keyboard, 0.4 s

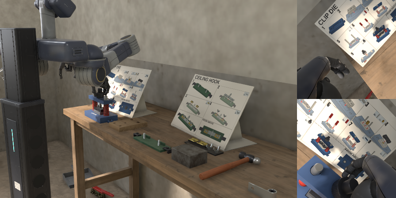R -274 383 1830, 2 100 -2, 75 0 66, 45, tips 16 16 125, 24 76 126, 6 76 125, -10 42 56, -22 41 52. L -510 323 2074, 0 100 0, -91 0 -42, 70, tips 15 -4 125, 24 -89 126, 7 -89 126, -10 -40 66, -22 -39 59. Base. Camera 526, 0 22 98, 100 0 0

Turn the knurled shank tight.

R> a1 f1 q45 z4 ring 0 0 6 little 1 -1 5
